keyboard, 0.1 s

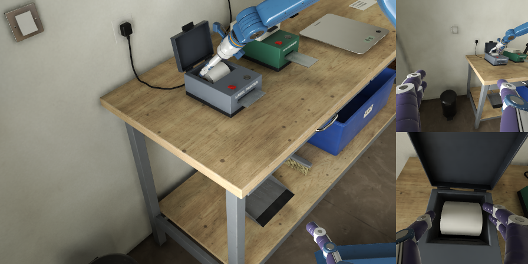R 7 661 1100, -45 77 45, 63 -8 77, 94, tips 0 -59 146, 12 46 147, -12 59 147. L 93 551 333, -58 18 80, 81 4 58, 126, tips 0 75 145, 12 -74 147, -12 -74 147. Camera 1680, -5 66 75, 100 7 0

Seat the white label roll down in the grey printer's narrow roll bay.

R> d3 r14 s3 x2 index 0 1 0
